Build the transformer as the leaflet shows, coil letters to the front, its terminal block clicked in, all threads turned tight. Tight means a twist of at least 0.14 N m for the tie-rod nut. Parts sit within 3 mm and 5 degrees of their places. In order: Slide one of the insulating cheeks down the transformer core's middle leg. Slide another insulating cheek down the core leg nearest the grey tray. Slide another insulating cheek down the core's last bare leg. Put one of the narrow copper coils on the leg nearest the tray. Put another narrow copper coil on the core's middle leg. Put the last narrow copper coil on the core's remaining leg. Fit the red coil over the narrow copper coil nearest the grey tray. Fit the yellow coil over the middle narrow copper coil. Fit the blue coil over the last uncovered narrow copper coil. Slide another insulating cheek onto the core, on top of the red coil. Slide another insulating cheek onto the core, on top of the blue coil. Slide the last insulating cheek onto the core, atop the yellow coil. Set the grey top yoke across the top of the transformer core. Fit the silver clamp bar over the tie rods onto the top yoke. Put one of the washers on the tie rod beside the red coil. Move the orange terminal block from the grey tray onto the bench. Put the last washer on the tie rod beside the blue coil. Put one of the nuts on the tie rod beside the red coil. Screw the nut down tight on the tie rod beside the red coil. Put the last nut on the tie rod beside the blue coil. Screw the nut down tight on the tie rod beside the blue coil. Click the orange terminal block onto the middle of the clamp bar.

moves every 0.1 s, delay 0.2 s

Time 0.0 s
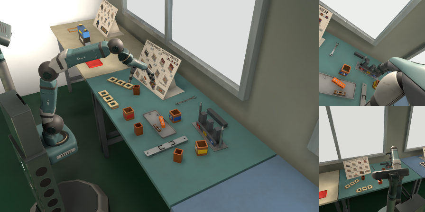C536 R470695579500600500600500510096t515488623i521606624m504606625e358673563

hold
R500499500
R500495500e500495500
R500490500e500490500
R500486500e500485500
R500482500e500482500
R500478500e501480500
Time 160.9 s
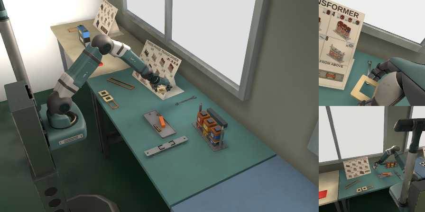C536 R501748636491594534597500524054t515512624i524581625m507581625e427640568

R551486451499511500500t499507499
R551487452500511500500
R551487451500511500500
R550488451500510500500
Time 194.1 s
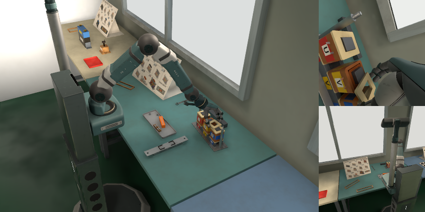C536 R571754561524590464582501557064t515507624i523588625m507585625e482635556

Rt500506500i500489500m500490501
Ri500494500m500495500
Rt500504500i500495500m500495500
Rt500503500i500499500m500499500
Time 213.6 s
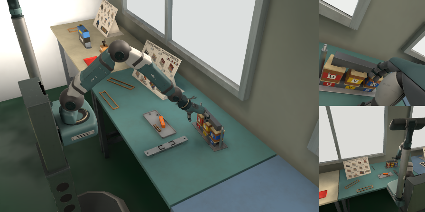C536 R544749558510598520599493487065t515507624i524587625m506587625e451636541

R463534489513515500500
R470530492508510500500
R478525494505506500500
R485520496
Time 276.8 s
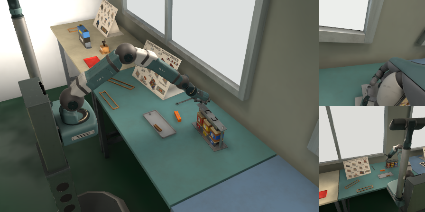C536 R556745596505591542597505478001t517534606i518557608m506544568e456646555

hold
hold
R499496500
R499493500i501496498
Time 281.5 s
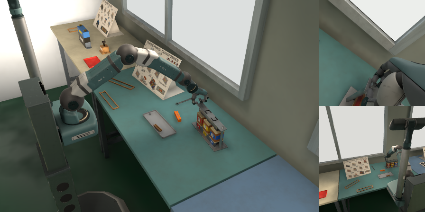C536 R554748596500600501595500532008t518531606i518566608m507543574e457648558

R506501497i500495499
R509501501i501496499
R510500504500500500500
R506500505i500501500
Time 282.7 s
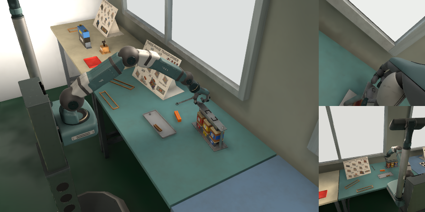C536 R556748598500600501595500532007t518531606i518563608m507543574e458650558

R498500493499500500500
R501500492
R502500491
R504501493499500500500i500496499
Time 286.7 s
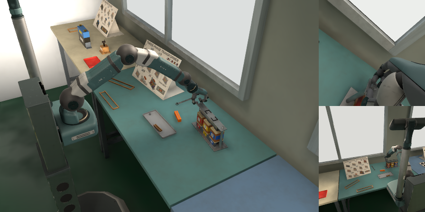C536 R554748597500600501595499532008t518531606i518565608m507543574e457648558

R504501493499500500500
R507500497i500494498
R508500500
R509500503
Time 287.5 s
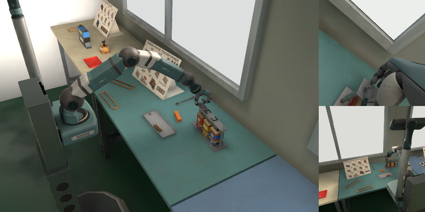C536 R558748595500600500595500532008t517529607i518561607m507543574e460651557

R497500506501500500500
R494500503t502503499
R491500499t501503499
R490500495t501501500
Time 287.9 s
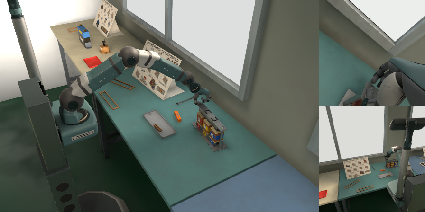C536 R557748598500600501595500532008t517530607i518563608m507543574e459651558

R494500494t500499500
R498501493499500500500
R500501491t499499500
R501501490i499497499
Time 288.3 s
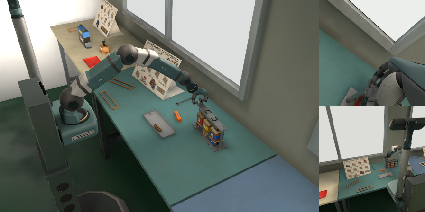C536 R554748597500600501595500532008t518531606i518565609m507543574e457648558

R504501493i500495498
R507500497499500500500i500494498
R509500500
R509500503500500500500
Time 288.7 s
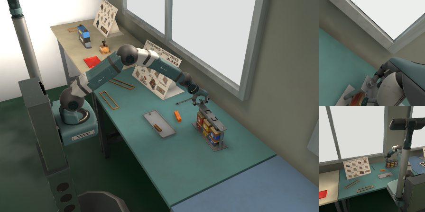C536 R555748594500600500595500532008t517531606i517565608m507543574e458648557

R506500505i500501500
R502500507501500500500
R499500508
R499501508501500500500t503502499
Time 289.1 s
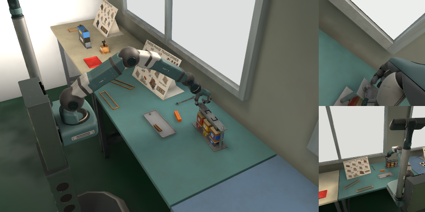C536 R558748595500600500595500532008t516529607i518561607m507543574e460651557

R497500505
R494500502
R491500499t501502499
R490500496t500501500
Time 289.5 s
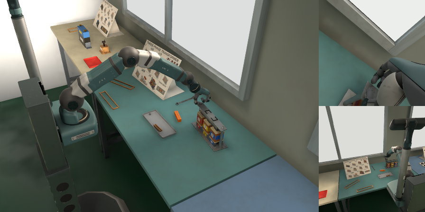C536 R557748598500600501595500532007t518530607i518563607m507543574e459650558

R494500494t499500500
R498501493
R500501491499500500500
R501501490
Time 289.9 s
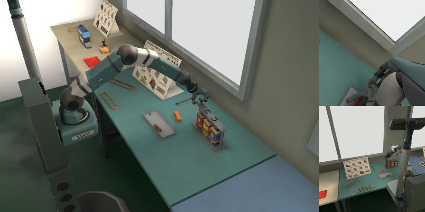C536 R554748597500600501595500532007t518531606i518565608m507543574e457648558

R504501493i500495499
R506501497
R506500499i500496499
R504500499500500500500i500497499
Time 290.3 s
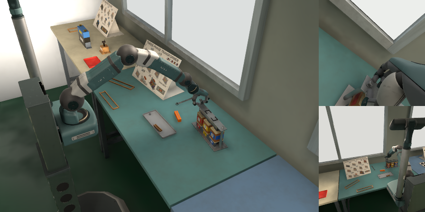C536 R555748594500600500595500532008t518531606i518565608m507543574e458648557

Ri500500499
Ri500501500
hold
R502499502i500501501
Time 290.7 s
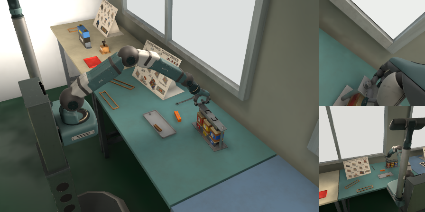C536 R557748594500600500595500532006t517531606i518562607m507543574e459650557

R505499504
R505500506
R502500507
R500500508501500500500
R499501508
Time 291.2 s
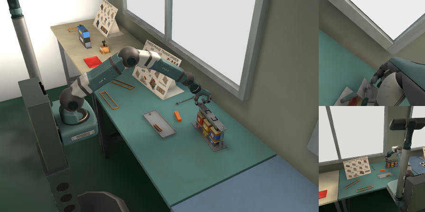C536 R558748595500600500595500532008t517530607i518563608m507543574e459651557

R497501506t502502499
R494500502
R492500498t502502499
R491500496t501500500
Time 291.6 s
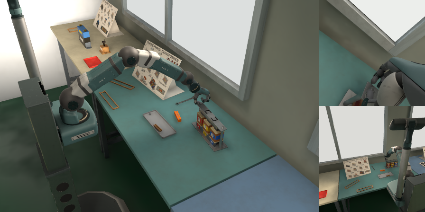C536 R557748598500600501595500533008t517530607i518563608m507543574e459651558

R493500495t500499500
R497500493t499499500
R500501491i500498499
R502501490499500500500
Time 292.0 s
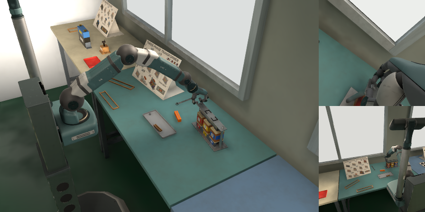C536 R554748597500600501595499533008t519531606i518565609m507543574e457648558

R504501492i500495498
R506501497i500494498
R508501501
R509500503i500497499
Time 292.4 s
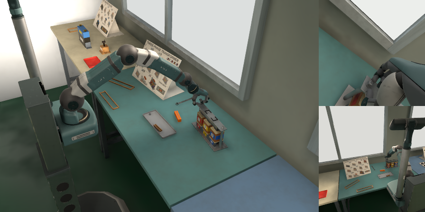C536 R555748594500600500595500533008t518531606i518565608m507543574e458648557

R507500505i500501500
R502500506501500500500
R500500507
R499501508
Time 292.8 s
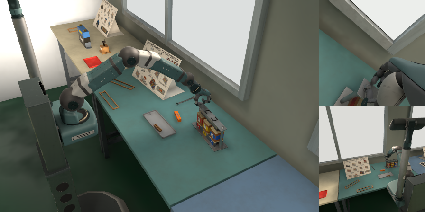C536 R558748595500600500595500533007t517529607i518561607m507543574e459651557

R497501506501500500500t502502499
R494500503
R491500499t501502499
R490499496t500501500
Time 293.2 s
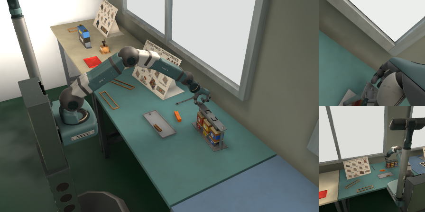C536 R557748598500600501595500532008t517530607i518563607m507543574e459651558

R494500494t499500500
R498501493499500501500
R500501491t500499500i500498500
R502501489499500500500
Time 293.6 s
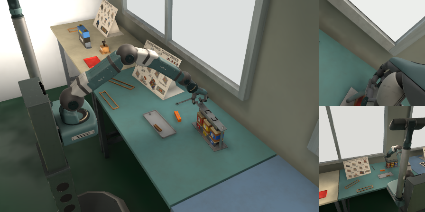C536 R554748597500600501595499533007t518531606i518565608m507543574e457648558

R504501492i500495499
R506501497
R508501501i500496498
R509500503i500497499
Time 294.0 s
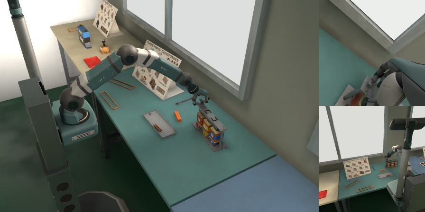C536 R555748594500600500595500533008t518531606i518565609m507543574e458648557

R507500505i500501500
R502500506501500500500
R500500507
R499500508501500500500t501502499
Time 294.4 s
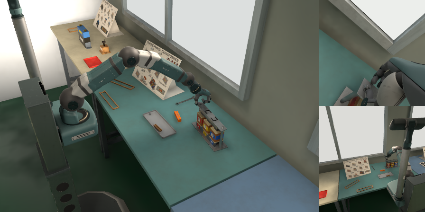C536 R558748595500600500595500533007t517530607i518561607m507543574e460651557

R497500506
R494501503
R491501499t501502499
R490500496t500501500
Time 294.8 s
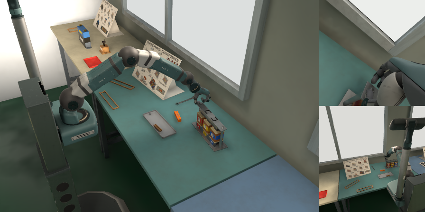C536 R556748598500600501595500532007t517531606i518563608m507543574e459650558

R494499494t500499500
R498500493
R501500491t500499500
R502501490499500500500i500496499
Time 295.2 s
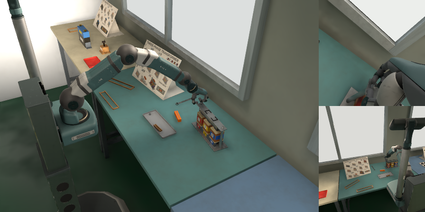C536 R553748597500600501595499533008t518531606i518565608m507543574e457648558

R504501492
R506501497i500495499
R506501499i500496499
hold
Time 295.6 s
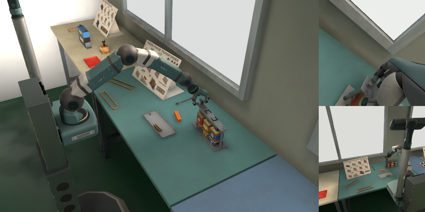C536 R555748594500600500595500533008t518530606i518565608m507543574e458648557

Ri500501500
R500499500500500500500
hold
hold
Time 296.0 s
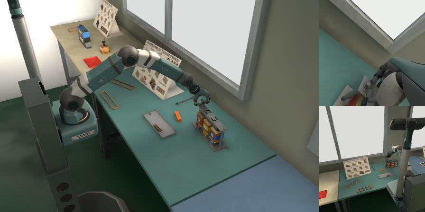C536 R556748594500600500595500532006t518531606i518561607m507543574e459650557

R502500501
R506500504
R506500506
R503500507501500501500
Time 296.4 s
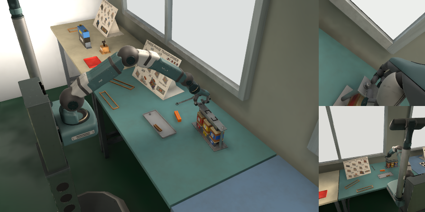C536 R557748594500600500595500532007t518531606i518563608m507543574e459650557

R500500507
R499501508501500500500t502502499
R497501506t502503499
R494501502t502503499
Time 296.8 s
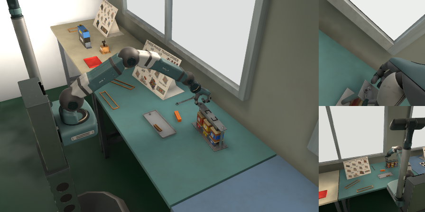C536 R557748597499600501595500532009t516529607i518563608m507543574e459651558

R492501498
R490500496t500500499
R493499495t499499500
R498500493
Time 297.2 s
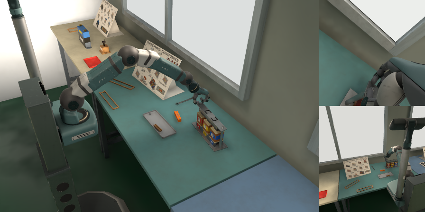C536 R555748598499600501595500532006t518532606i518563608m507543574e458650558

R501501491499500500500
R501501490i500496499
R503500493
R507501497i500495498
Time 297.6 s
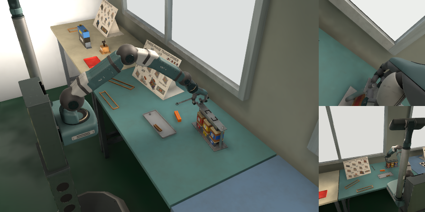C536 R554748596500600500595500533009t518531606i518566609m507543574e458648557

R509501500
R509500503500500500500i500498499
R506500505i500501501
R502500507501500500500
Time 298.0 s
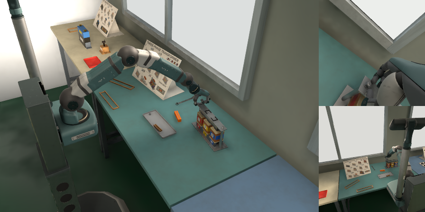C536 R557748594500600500595500532007t517531606i518562607m507543574e459650557

R500500508
R499500508t502502499
R497500506
R494501502501500500500
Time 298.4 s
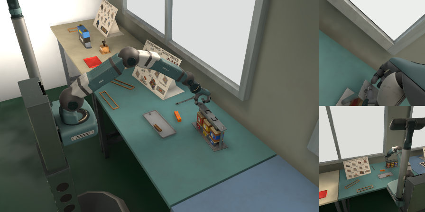C536 R557748596500600501595500532008t516529607i518563608m507543574e459652558

R492501499t502502499
R491500496t500501500
R493499494500500500500t499500500
R497500493499500500500
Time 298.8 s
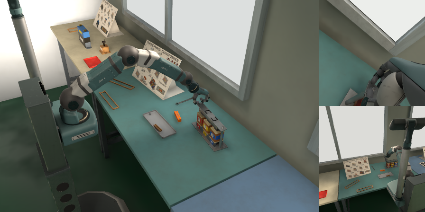C536 R555748598500600501595500532006t518531606i518563608m507543574e458649558

R500501491
R502501490
R504501493i500495498
R507501497499500500500i500495498
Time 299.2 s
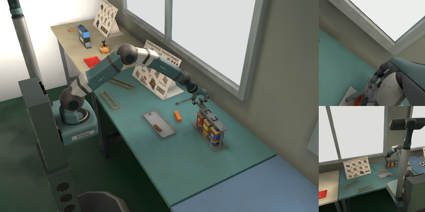C536 R554748596500600501595500533008t517531606i518567609m507543574e457648557

R509501500i500496498
R509500503500500500500i500498499
R506499505i500501500
R502500507501500500500i500502501
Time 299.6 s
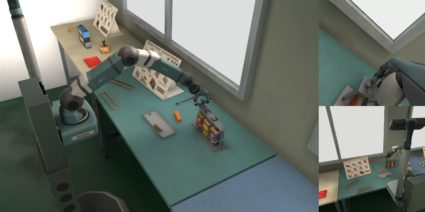C536 R557748594500600500595500532006t517531606i518562607m507543574e459650557

R500500508t501501499
R499500508
R497501506501500500500t504502498
R494501504
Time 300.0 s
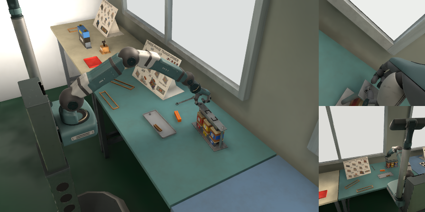C536 R557748596500600501595500532008t515529608i518563608m507543574e459651558

R492501499
R491499495t500501500
R494499494t499500500
R498500493499500500500
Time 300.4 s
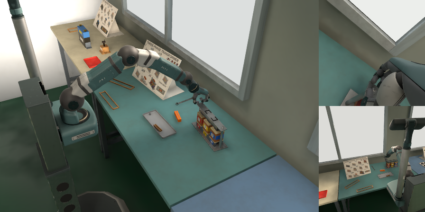C536 R555748598500600501595500532007t519531606i518563608m507543574e458650558

R500501492i500497499
R501501492
R504501494499500500500i500495499
R507501496t500500501i500495499
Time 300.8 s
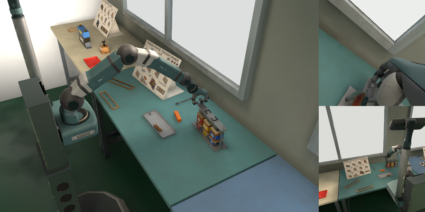C536 R554748596500600501595500532008t518531606i518566609m507543574e457648557

R506501498i500496499
hold
R501500500i500501500
hold
